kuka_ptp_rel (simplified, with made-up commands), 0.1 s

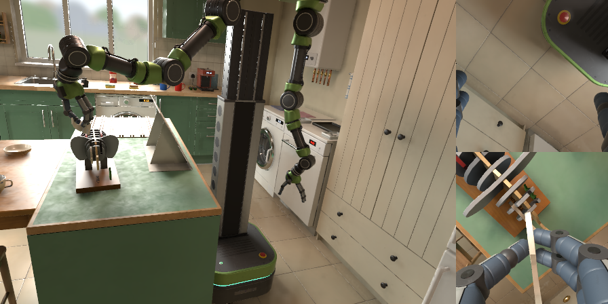R joints 64 42 64 -28 -96 -131, 308 -776 1137, -2 27 -96, 53 82 22, 0, tips 0 -9 145, 12 8 146, -12 8 146. L joints 35 -8 40 0 -66 0, 145 266 650, 8 6 -100, -82 -56 -10, 126, tips 0 75 145, 12 -74 147, -12 -74 147. Torso joints 825. Base. Camera 1376 -671 1427, -87 36 -34, 35 93 9

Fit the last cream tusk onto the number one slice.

R: PTP_REL {A1 -1.20, A2 -0.76, A3 0.58, A4 -2.35, A5 0.58, A6 -2.36}
R: GRIP(0.0)
